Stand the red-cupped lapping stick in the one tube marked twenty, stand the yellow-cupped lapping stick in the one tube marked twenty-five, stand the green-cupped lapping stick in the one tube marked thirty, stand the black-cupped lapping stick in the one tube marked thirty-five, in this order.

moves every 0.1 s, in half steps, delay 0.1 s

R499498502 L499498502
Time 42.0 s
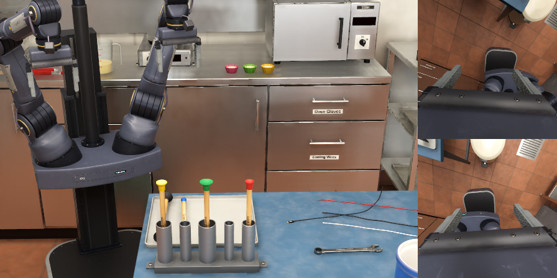C524 R390636645500600500406500465110e341607698 L477632688500600500406500465110e469607758

B502502498
B507508493
B515516487
B522524481
B529532474
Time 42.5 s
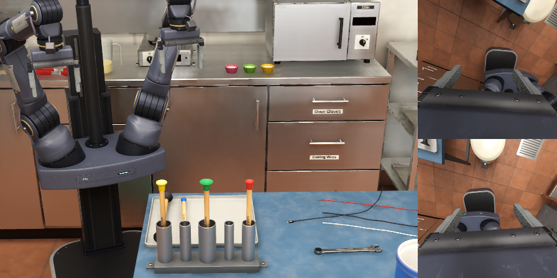C524 R394636642500600500405500468110e347607696 L482632681500600500405500468110e477607752

B535537469
B539541466
B543546462
R502500501 B545548460
B546548459
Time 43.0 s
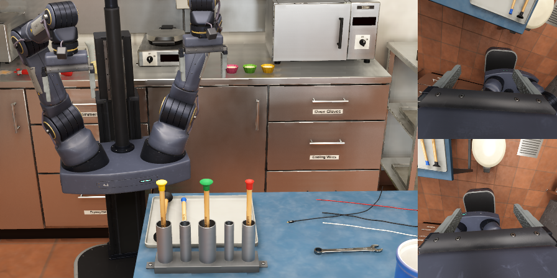C524 R408636629500600500402500481110e368607689 L501632656500600500402500481110e505607727

B545547460
B545547460
B541543464
B536539468
L495498505 B531533472
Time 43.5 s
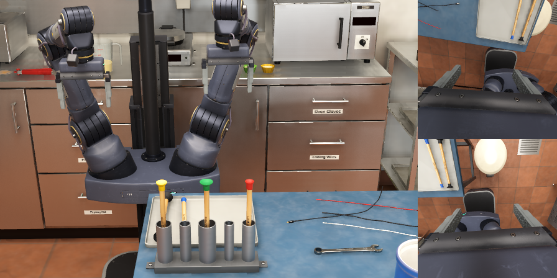C524 R421636612500600500400500496110e389607679 L517632625500600500400500496110e530607697

B525527477
B518520483
B511512490
hold
hold
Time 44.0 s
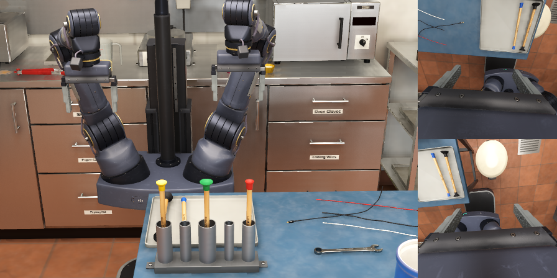C524 R424636607500600500400500501110e396607675 L520632616500600500400500501110e538607685

hold
hold
hold
hold
hold
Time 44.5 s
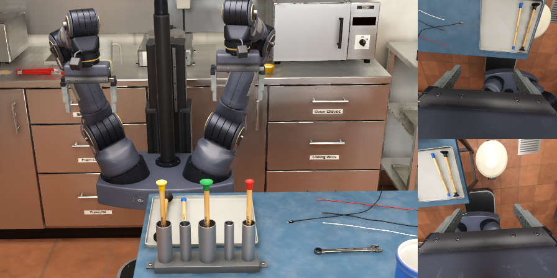C524 R424636608500600500400500501110e396607675 L520632616500600500400500501110e538607685

R500496502 L500496502
R500486502e500488498 L500486502e500488498
R500470502e500470500 L500470502e500470500
R500456504e500458500 L500456504e498458498
R500448504e502458496 L498448504e498458496
R498448502e504460496 L498450502e496458496
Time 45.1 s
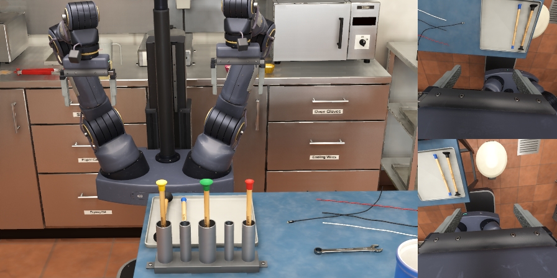C524 R424629608500600500400500501110e396599674 L520625617500600500400500501110e538599685

R500458502e502460498 L500458500e500460498
R500474502e496460504 L500472502e504460504
hold
hold
R500498502
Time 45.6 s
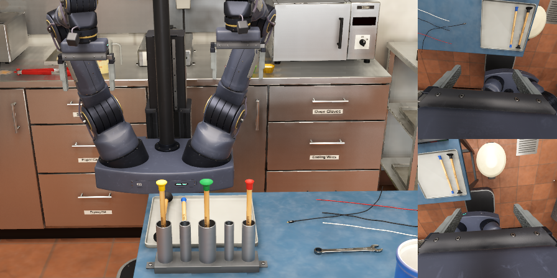C524 R423622608500600500400500501110e396592675 L520618616500600500400500501110e538592685

L500496502
hold
L500502498498500500460
L499518482494500500460
L500536462488500499460
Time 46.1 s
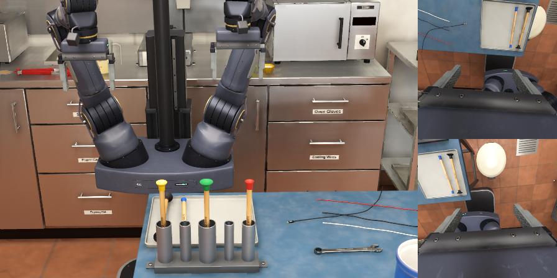C524 R424621608500600500400500501110e396592675 L520619614500600498400500501110e538592685

L501552444484500499500
L501560432480500501500
L502564428478498501460
L502566426476498501460
L502564426476500499467
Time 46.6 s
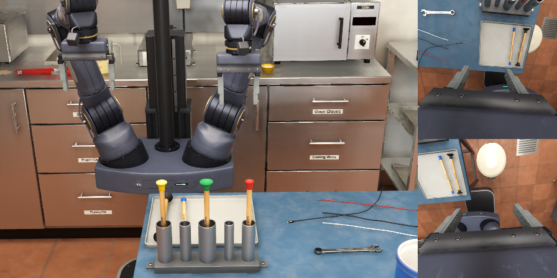C524 R424621607500600500400500501110e396592675 L520634598500599483400500500061e538592682

L502564426476500499500
L502566426476500501500
L500564426476500501500
L500564426478500499500
L502564426478498499500
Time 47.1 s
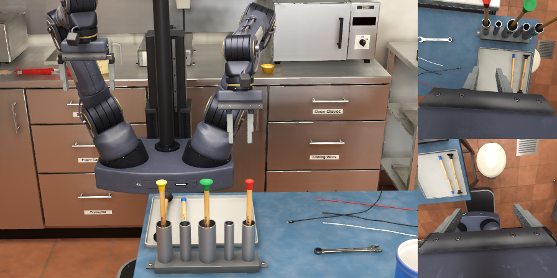C524 R424621608500600500400500501110e396592675 L520652577500593463400500500035e536594674

L501558434478498501500
L501548446482500501500
L500530462486500499500
L501520476490500500500
L500508490
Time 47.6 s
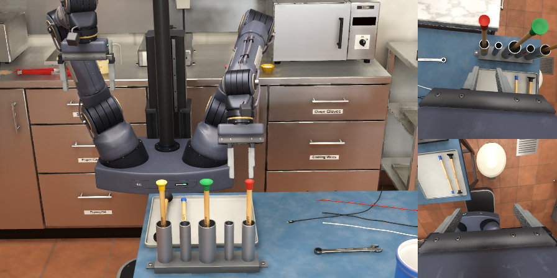C524 R424621607500600500400500501110e396592675 L520665562501586450400500499035e535596667

hold
hold
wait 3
L500496504
hold
hold
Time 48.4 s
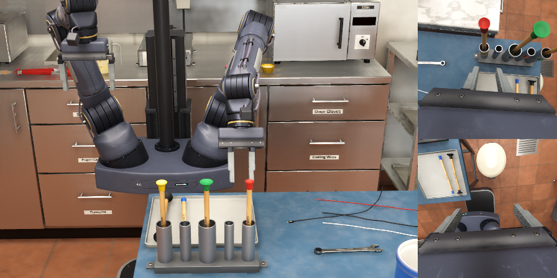C524 R424621608500600500400500501110e396592675 L521666562501586448400500499035e535596667

hold
L505510486
L510524468
L512534453
L513534445
L511524440
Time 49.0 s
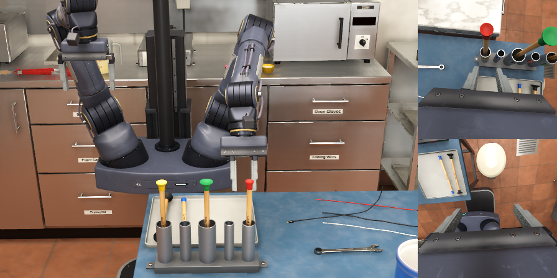C524 R424621607500600500400500501110e396592675 L523671554501586449400500499035e534600657

L507512442500502500486
L502504456
L499500472
L501498488
L500498498
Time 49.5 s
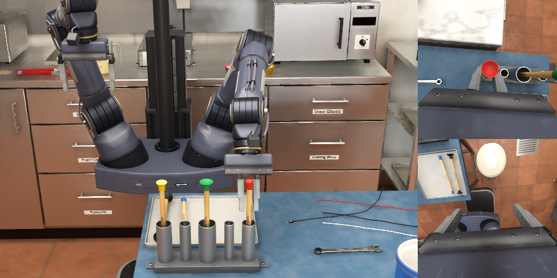C524 R424621607500600500400500501110e396592675 L524674541500586449400500500021e533606647

hold
L500498502498500500478
hold
hold
hold
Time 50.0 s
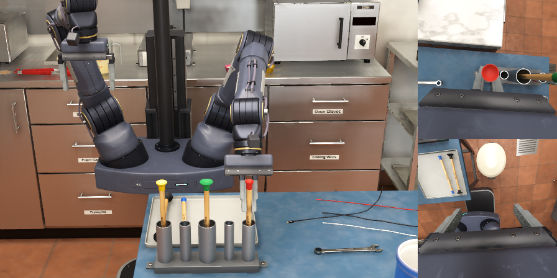C524 R424621608500600500400500501110e396592675 L524674541500586448400500500010e533606648

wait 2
L500470502
L498440502
L498414502
L500398502
L500388502
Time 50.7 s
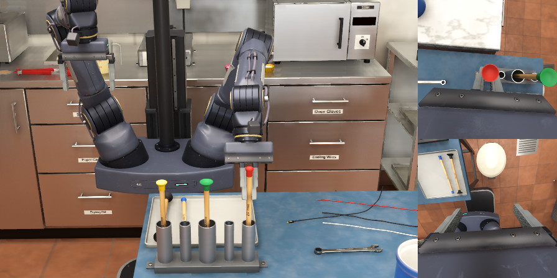C524 R424621608500600500400500501110e396592675 L524658541500586448400500500010e532604650

L498396506
L493434528
L483470553
L463486568
L437488565
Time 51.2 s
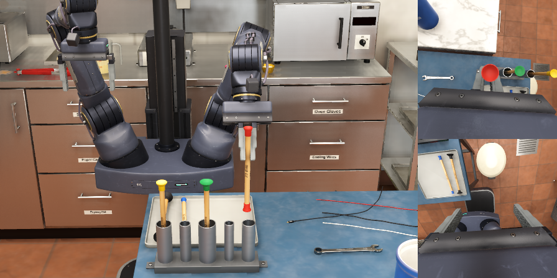C524 R424621608500600500400500501110e396592675 L522642548500585448400500500010e532599658

L410494542
L395502513502498500500
L388506494
L395506481
L424506454
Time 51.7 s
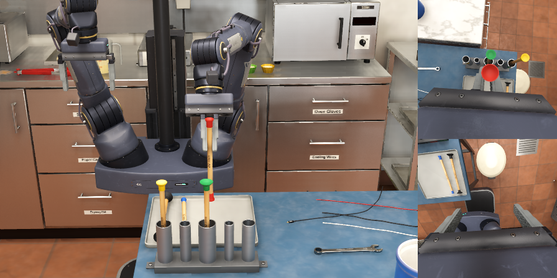C524 R423621607500600500400500501110e396592675 L496642554501586449400500499010e521598656

L453510432
L479518441
L492520464
L499512486
L500506498
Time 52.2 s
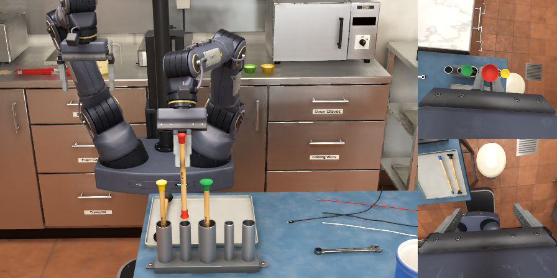C524 R423621608500600500400500501110e396592675 L486646541500586449400500499010e513606644

hold
hold
hold
L502500504
L502504508
L502508506
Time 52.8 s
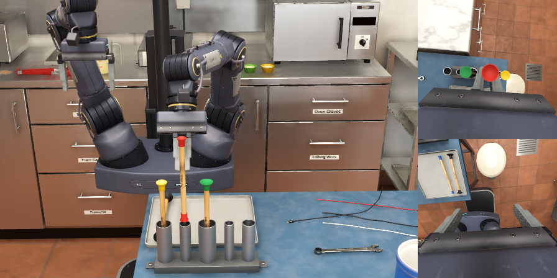C524 R423621608500600500400500501110e396592675 L486648541500586449400500499010e514605645

L502508502
L502508498
L500508496
L500508498
L500508500
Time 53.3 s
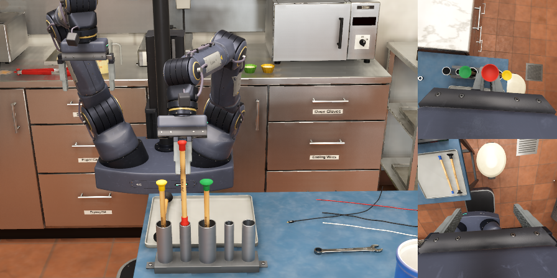C524 R423621607500600500400500501110e396592675 L486650541500586449400500499010e514606644

L502506504
hold
hold
hold
L500518502
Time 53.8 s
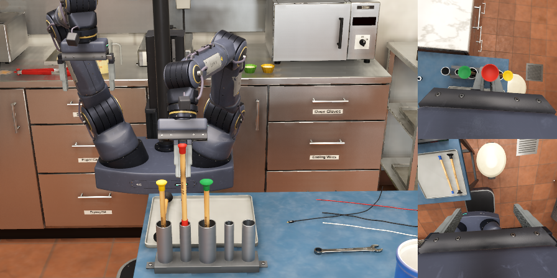C524 R423621608500600500400500501110e396592675 L487651541500586449400500499010e514605644

L500540502
L500560502
L500568502
L500570502
L500560502
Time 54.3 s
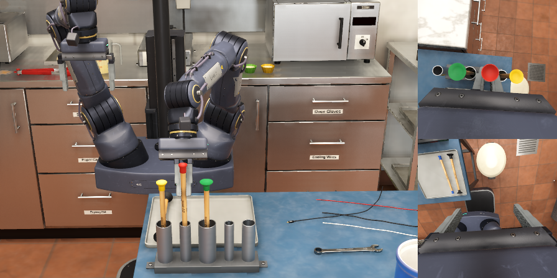C524 R423621608500600500400500501110e396592675 L487667541501586449400500499010e515606643

L500542502
L502526502500500500525
L502512504
hold
hold
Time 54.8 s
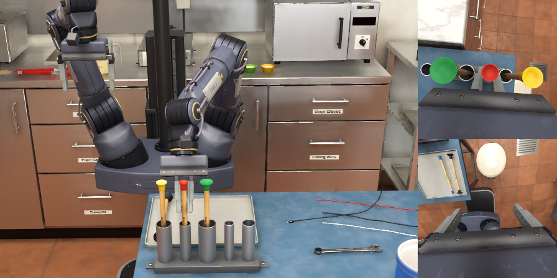C524 R423621608500600500400500501110e396592675 L487674541501586449400500499035e515607642

L500498502
hold
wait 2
L501498522
L498498542
L485496553
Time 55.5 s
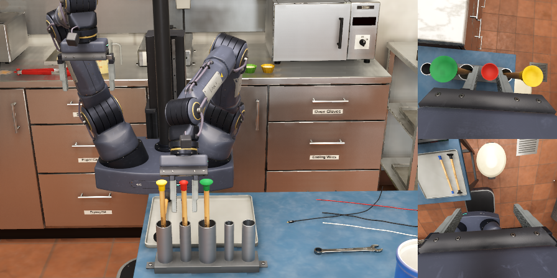C524 R424621607500600500400500501110e396592675 L487674545500586449400500499035e516605646

L471498553
L456500534
L449500512500502500500
L456500502
L470500501e489508489
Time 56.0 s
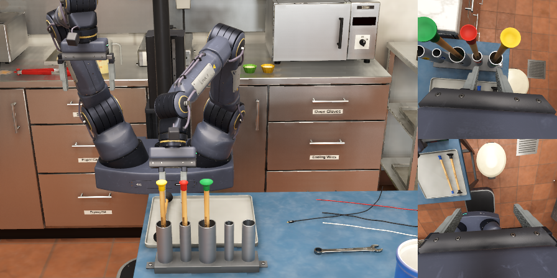C524 R423621608500600500400500501110e396592675 L477674552500586448400500500035e511602649

L486498501e496506492
hold
hold
L501500478
L500500454500500500486
